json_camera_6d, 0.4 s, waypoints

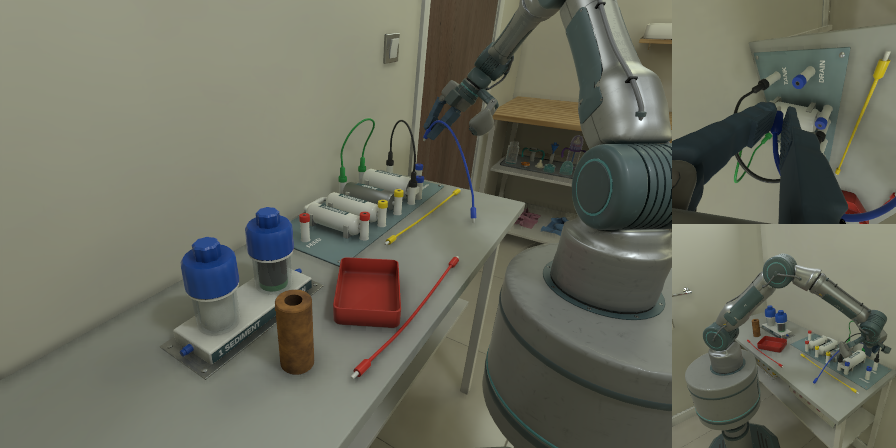R 283 -266 1233, -56 67 49, 42 73 -53, 11. Base. Camera 508, 0 -89 -46
{"arm": {"position": [0.283, -0.266, 1.233], "rotation": [0.715, 0.091, 0.693, 0.422, 0.734, -0.532], "gripper": 0.011}, "base": [0.000, 0.000, 0.000]}

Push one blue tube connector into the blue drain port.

{"arm": {"position": [0.277, -0.265, 1.243], "rotation": [0.717, 0.141, 0.683, 0.411, 0.705, -0.578], "gripper": 0.000}, "base": [0.000, 0.000, 0.000]}
